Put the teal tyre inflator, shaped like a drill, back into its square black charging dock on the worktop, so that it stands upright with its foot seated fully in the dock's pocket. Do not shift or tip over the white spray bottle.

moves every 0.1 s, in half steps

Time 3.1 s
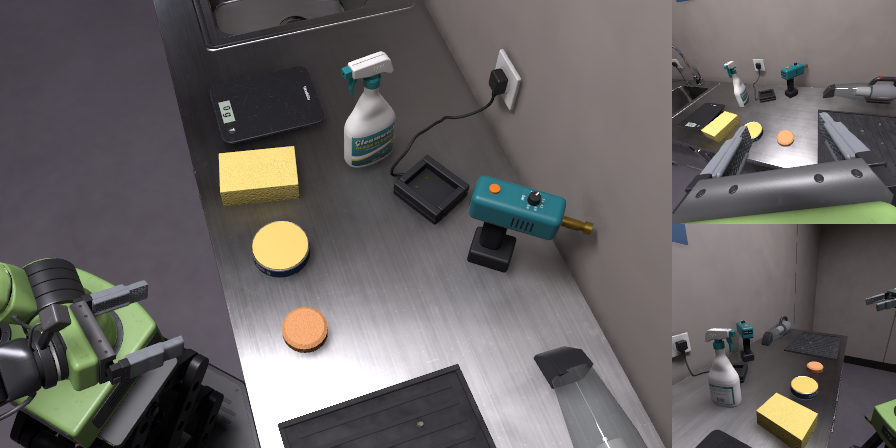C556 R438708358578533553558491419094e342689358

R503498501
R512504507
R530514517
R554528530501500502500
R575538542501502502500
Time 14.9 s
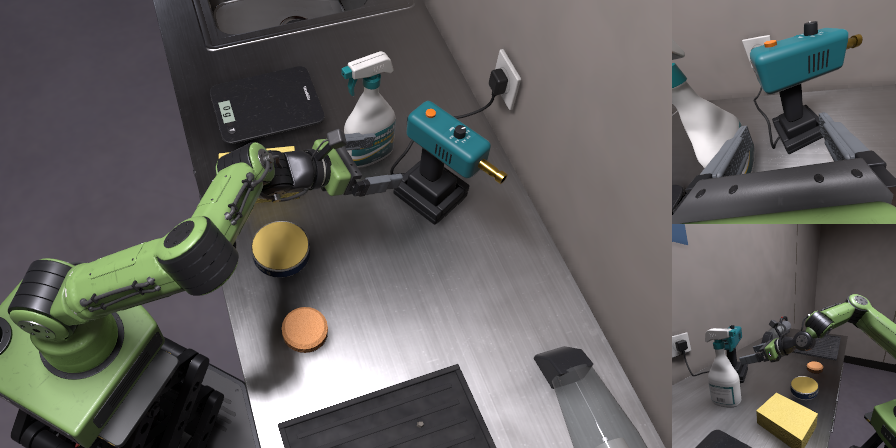C556 R514756460583536542545499411093e446710382

hold
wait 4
R499498498
hold
hold
R498498496
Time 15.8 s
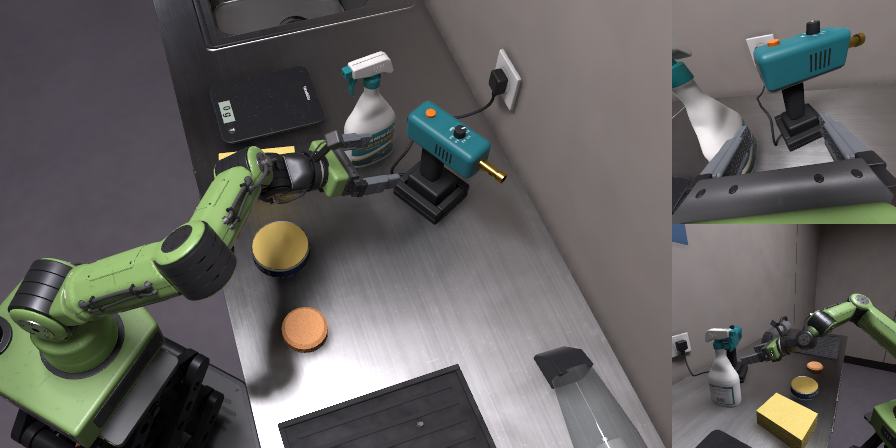C556 R513755460582536544547500412093e446710380

hold
hold
hold
hold
hold
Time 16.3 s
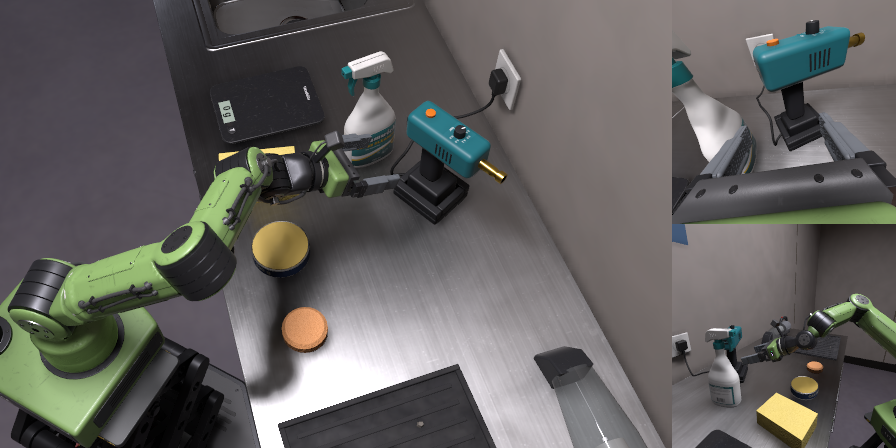C556 R513756459582536544547500412093e446710380

hold
hold
hold
hold
hold
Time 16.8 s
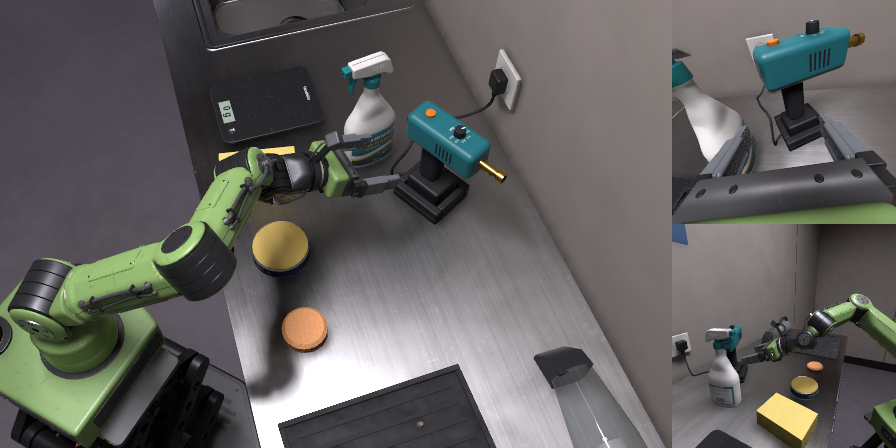C556 R513756459582536544547500412093e446710380

done
